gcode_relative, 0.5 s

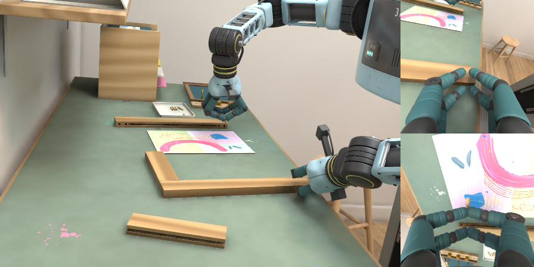R 379 -277 51, -14 -20 -97, 99 2 -15, 0, tips 19 -6 109, 19 7 110, -19 5 109, -19 -5 109. L 263 63 29, 3 -84 -54, -98 -14 17, 4, tips 19 10 131, 19 -10 131, -19 -10 131, -19 10 131. Base. Camera 645 892 396, -16 -94 -31, -99 14 10

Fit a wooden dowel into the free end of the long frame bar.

T1 G91 G1 X-58.3 Y124.6 Z-13.6 A-0.1 B0.2 C3.3 S0.0
T2 G91 G1 X0.1 Y0.4 Z-0.1
